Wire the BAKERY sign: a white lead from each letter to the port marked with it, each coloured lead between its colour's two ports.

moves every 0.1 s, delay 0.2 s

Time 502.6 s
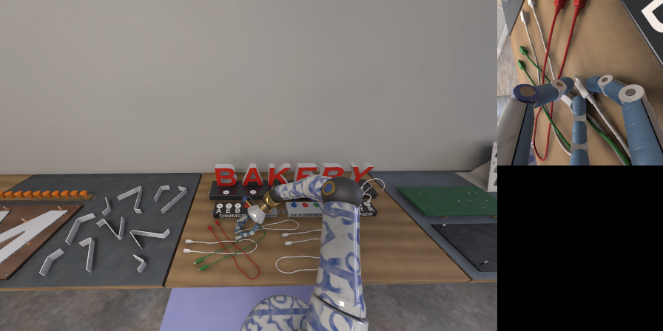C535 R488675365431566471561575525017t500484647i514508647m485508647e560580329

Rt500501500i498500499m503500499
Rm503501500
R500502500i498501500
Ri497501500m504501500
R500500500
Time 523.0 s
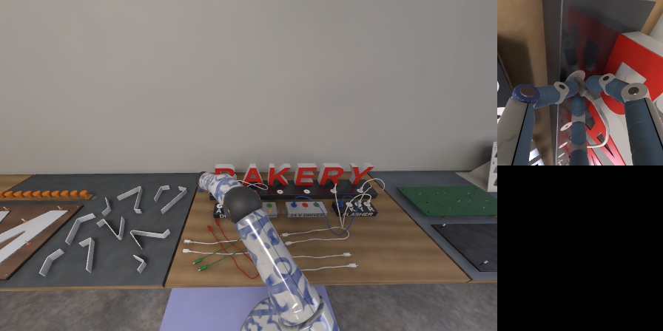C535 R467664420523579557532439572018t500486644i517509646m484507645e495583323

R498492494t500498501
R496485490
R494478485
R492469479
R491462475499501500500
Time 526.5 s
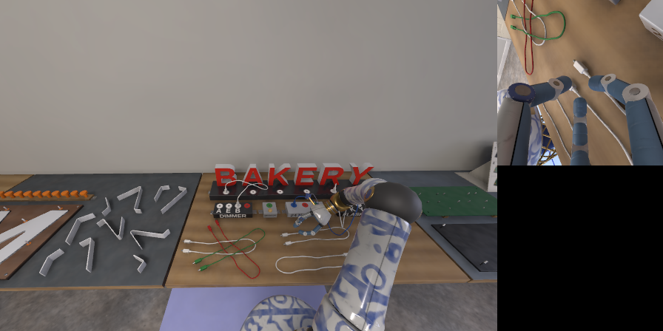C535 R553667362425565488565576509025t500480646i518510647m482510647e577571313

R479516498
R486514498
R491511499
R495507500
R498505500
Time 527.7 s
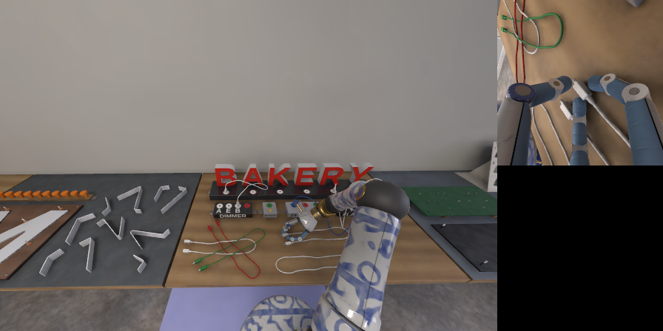C535 R542675361425566489565575510023t500480646i517509646m483509646e575573316

Rt500504500i496498500m504499500
Rt500501500i498500500m501500500
R500500500t500503498i494498497m505498497
R500497500t500506497i491496495m509496495
R499493500t500506497
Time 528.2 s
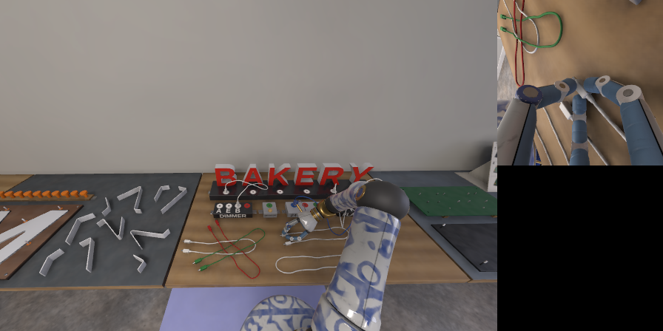C535 R542675361425566489565575510013t500486646i513506647m487507646e575573316

R499488500
R500482500
R500478500
R500480500
R500485500
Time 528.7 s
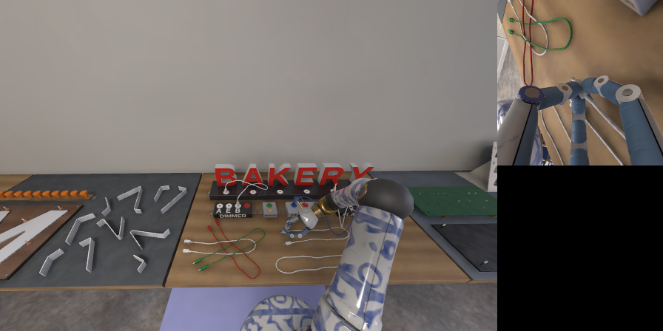C535 R542669361425566489565575510007t500492643i512504645m488504645e573570314

R500492500
hold
Ri492498496
hold
R500500500t500502499i490497495m510497495
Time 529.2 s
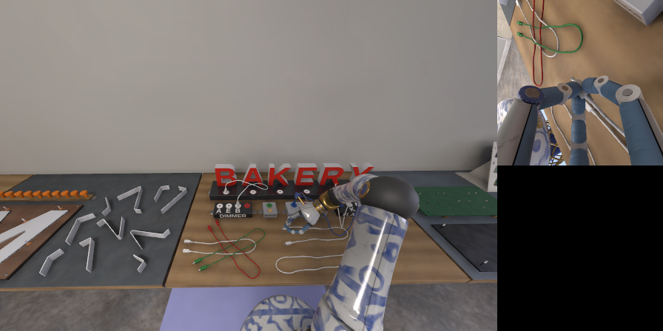C535 R542663361425566489565575510006t500492643i512504645m488504645e572566312

R495495502500499498500t500507496i483493490m517493490
R487488505501498496500t500509495i481492488m519492488
R474479509502496490500i481492488e475479492
R461470512503494484500t500507496m519493488e462472489
R450467516505491478500i481493488
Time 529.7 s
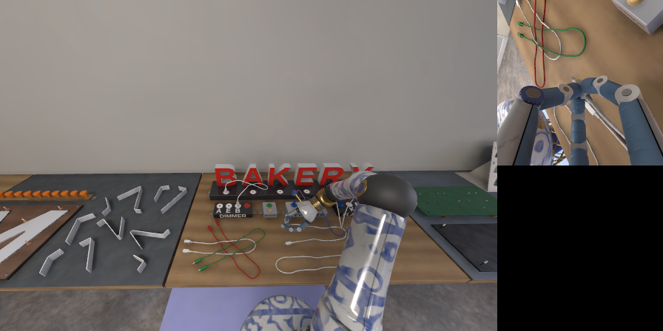C535 R537658363431571487570571513004t500494642i511503645m489503644e566562310

R444470518507489474500
R440475519510489471500
R437479519512488469500
R435483519514487468500i480493488m520494489
R436488519515487469500
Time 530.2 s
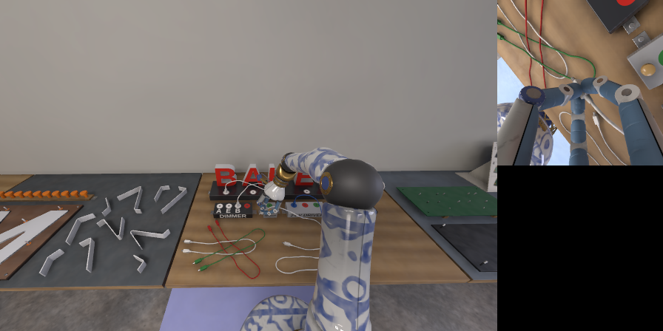C535 R509644373474596490589528536004t500494642i511503645m489503644e538551306

R435492519517487470500t500506497
R435495519518488471500i480494488m520494488
R435498519519488473500
R437502520519489475500
R442512520517490479500
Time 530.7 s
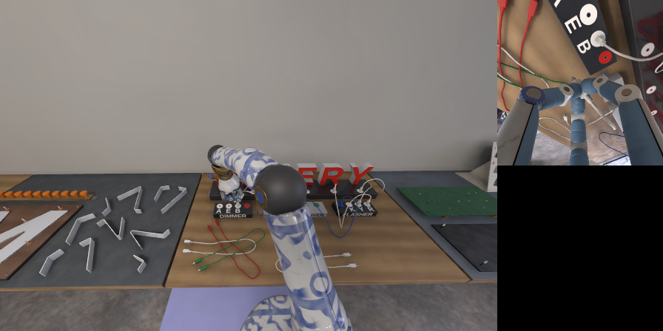C535 R477639384526595519577468555003t500494642i511503645m489503645e507559308

R450523521514492483500
R472535518509495489500
R493542514505497495500
R505538510m521494488
R506530506
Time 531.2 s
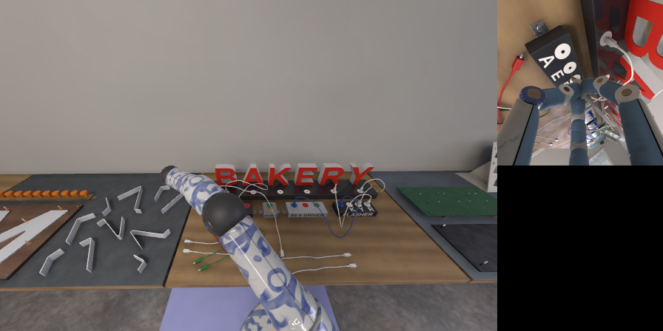C535 R457648394545580540559440553003t500494642i511503645m489503645e486578311

R505519504
R504511502
R502506501t500505497i479495488
hold
R501501500m521495487
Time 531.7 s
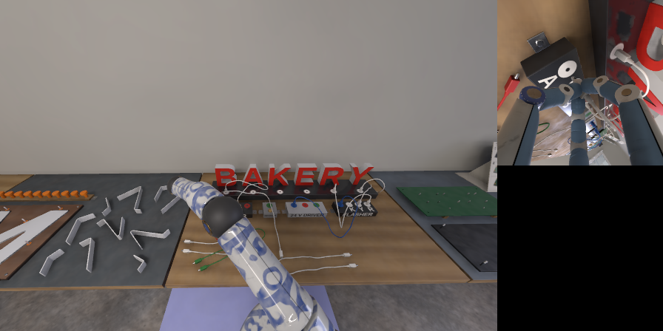C535 R459659396545579542558439553003t500494642i511503645m489503645e483583314

hold
R501501500t500507496i477493485m524494485
R501504501500500499500t500508495i475492483m525492483
R502507501499500499500
R502509501t500508495m526492483
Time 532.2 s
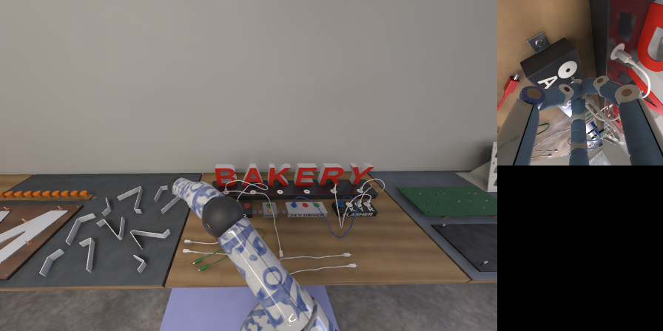C535 R459660396545579542558439553003t500495642i511504645m489504644e483583314

R502508501499500500500i474492483
R502506501
R501503500
Rt500507496
Ri474492482m526493482
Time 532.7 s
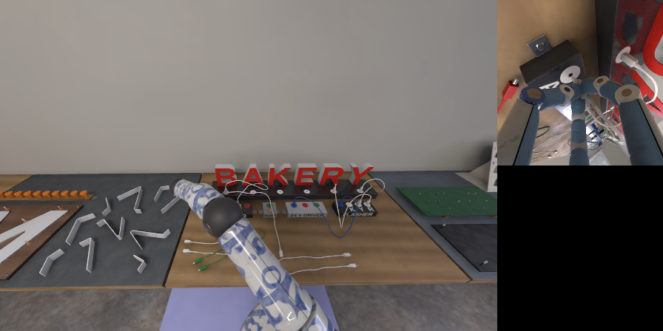C535 R460663397546579541558439554003t500495642i511504645m489504644e483585315

R500501500
R499502500
R499503500
R499505500
R500506500t500506497e502503504
R500506500i473492482m527493482
R500507500
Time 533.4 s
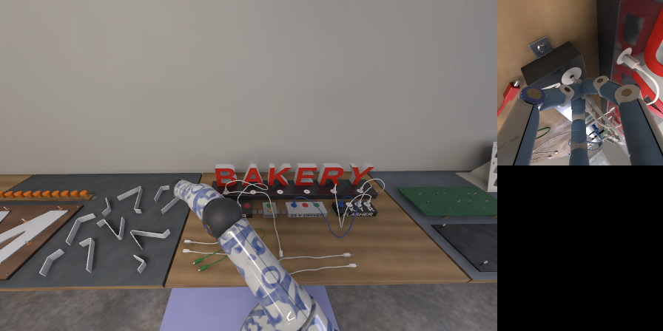C535 R460664397546579540558439554003t500495642i511504645m489504644e483586315

R500508500
R500509500i474492482m526493483
R500510500t500505497i474493482
R500511500
R501512501t500504498i474492483
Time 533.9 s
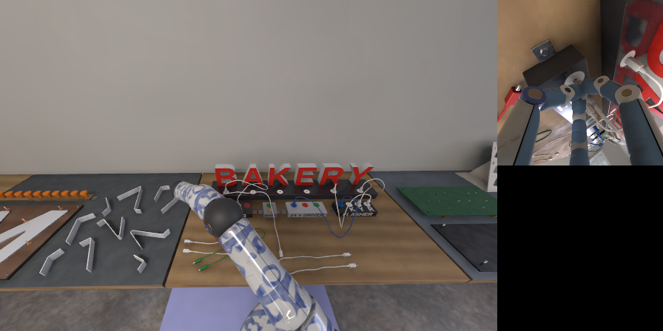C535 R459665397546579541558439554002t500496642i511504645m489505644e483587317

R501512501t500503498m526491482
hold
R500510501
Rt500507495i478487484m522487485
hold
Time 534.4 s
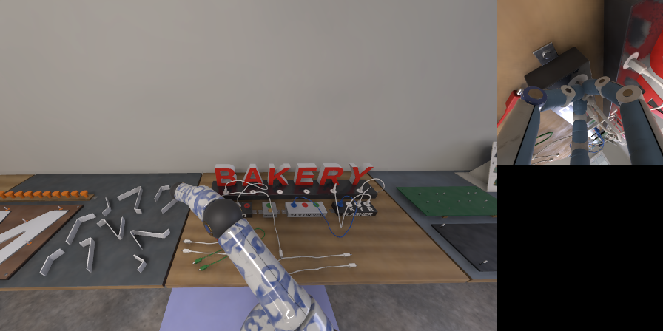C535 R459667397546579541558438554002t500497641i510506644m489506644e483588317

R500509501t500505496i483490489m518490489
R500503501t500501500i494498497m507498497
R500499500500500500500t500498501i500502500m500502500
R500498500t500497501i501503500m500502500
Rt500497501i501503500m499502500
Rt500497501i501502500m499502500
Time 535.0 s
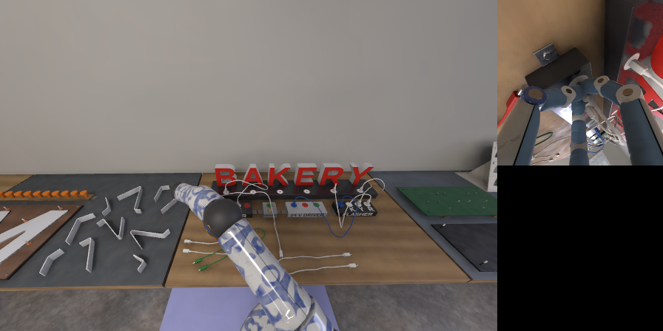C535 R459667396546579541558439554004t500497640i512505645m487505645e483587316

R500500500t500496501i502503501m498503500
R500500500i502502500
R500500500t500498500i501501500
R499499499t500494502i501501500
R498497498t500491503i502501501m499501501
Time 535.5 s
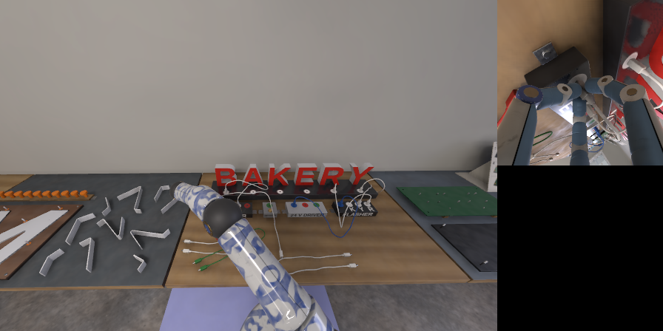C535 R459666397546579541558439554011t500493641i514508645m485508645e483587316

R497494496t500490504i503502501m498501501
R495490495t500493503i503502501
R491483492t500496502i502501501m499501501
R487476488t500498501m499501501
R483468484
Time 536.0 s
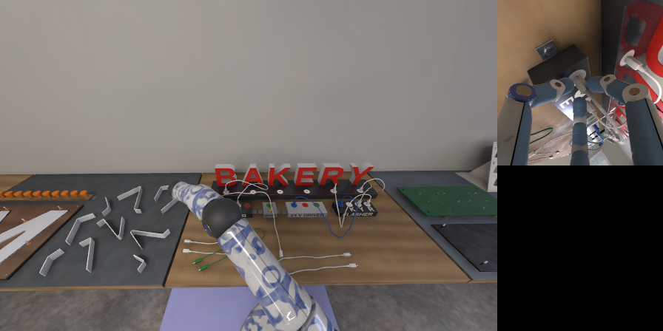C535 R458663395546579541558439554021t500482645i517510646m483509646e483586315

R482460480499500501500
R492456475496497504500
R508456472491493508500t500499500
R534471475486489513500
R556489480481486516500
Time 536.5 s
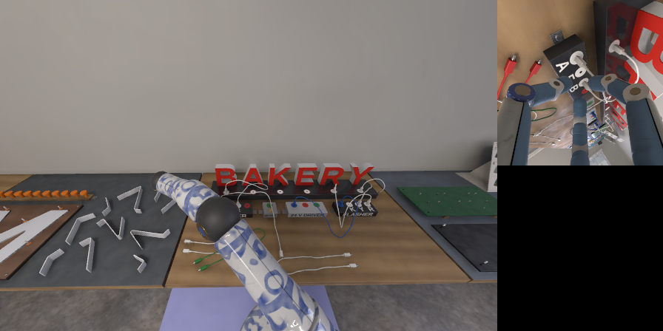C535 R451645386543581540558441556024t500480646i518510646m482510647e484576308

R568498483476484517500
R570501483473483517500
R569503484471482516500
R568504485469481515500
R566506486468481513500e544513528
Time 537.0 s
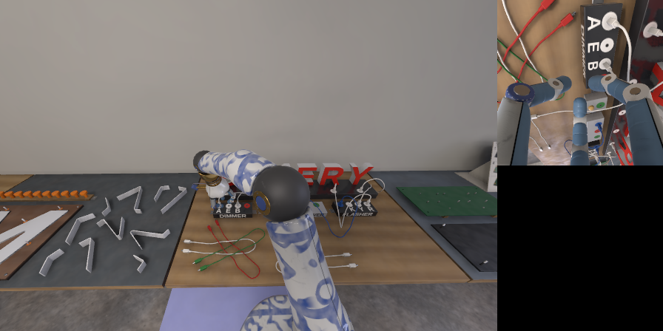C535 R480638373508599511548487586025t500480646i518510646m482510647e521550303

R566509486467481511500
R567512486467482508500
R566516485469483506500
R561525484473485503500
R553534483477487502500
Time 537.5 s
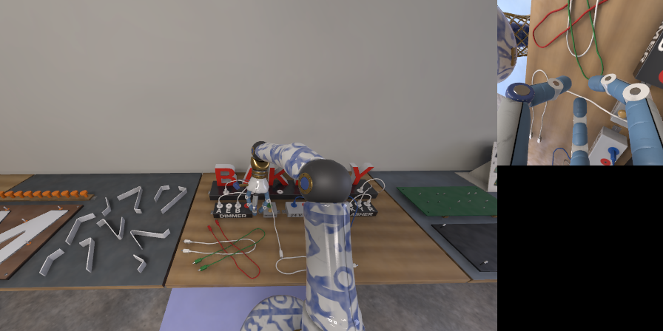C535 R510640364493592461518539590025t500479646i518510646m482510647e537557315

R535545485484492500500
R517550488491496499500
R505541492497498499500
R501527495
R501513498
